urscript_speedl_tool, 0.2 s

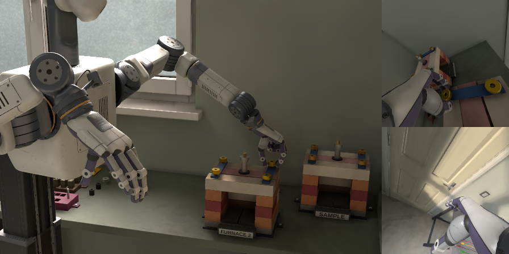R -137 405 939, 0 100 0, 91 0 -41, 96, tips 15 -12 123, 21 106 124, 4 106 125, -13 107 122, -28 104 102. L 275 688 1804, -1 100 0, -100 -1 -7, 29, tips 15 -25 124, 24 -68 125, 6 -69 125, -10 -40 66, -22 -39 60. Base. Camera 896, 0 30 95, 100 0 0

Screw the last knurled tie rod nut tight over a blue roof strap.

speedl(in_tool([0.000, 0.000, 0.000, 0.00, 0.00, 0.00]), a=5) # right
rq_move(0) # right
set_thumb([0.000, 0.000, 0.000]) # right
set_index([0.000, 0.000, 0.000]) # right
set_middle([0.000, 0.000, 0.000]) # right
set_ring([0.000, 0.000, 0.000]) # right
set_little([0.000, 0.000, 0.000]) # right
speedl(in_tool([0.000, -0.004, -0.002, 0.00, 0.00, -1.63]), a=5) # left
rq_move(179) # left
set_thumb([0.000, 0.000, 0.000]) # left
set_index([0.000, 0.000, 0.000]) # left
set_middle([0.000, 0.000, 0.000]) # left
set_ring([0.000, 0.000, 0.000]) # left
set_little([0.000, 0.000, 0.000]) # left
set_base([0.000, 0.000, 0.00])
